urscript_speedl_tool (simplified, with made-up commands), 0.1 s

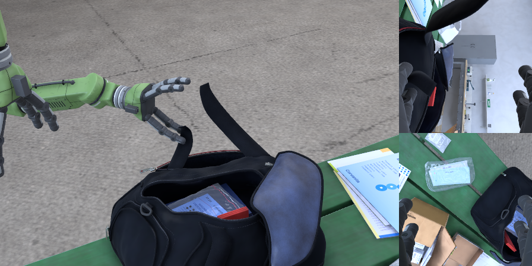R -345 424 680, 0 100 0, 36 0 93, 126, tips 18 -74 147, 18 74 147, -18 74 147, -18 -74 147. L -76 545 984, 91 8 -40, 6 -100 -5, 126, tips 18 74 147, 18 -74 147, -18 -74 147, -18 74 147. Camera 850, -3 53 85, 100 6 0

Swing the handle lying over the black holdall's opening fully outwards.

right: speedl(in_tool([0.000, 0.000, 0.000, 0.00, 0.00, 0.00]), a=5)
right: rq_move(0)
right: set_thumb([0.000, 0.000, 0.000])
right: set_index([0.000, 0.000, 0.000])
right: set_middle([0.000, 0.000, 0.000])
right: set_ring([0.000, 0.000, 0.000])
left: speedl(in_tool([0.020, -0.016, -0.032, -0.09, -0.06, -0.13]), a=5)
left: rq_move(0)
left: set_thumb([0.000, 0.000, 0.000])
left: set_index([0.000, 0.000, 0.000])
left: set_middle([0.000, 0.000, 0.000])
left: set_ring([0.000, 0.000, 0.000])
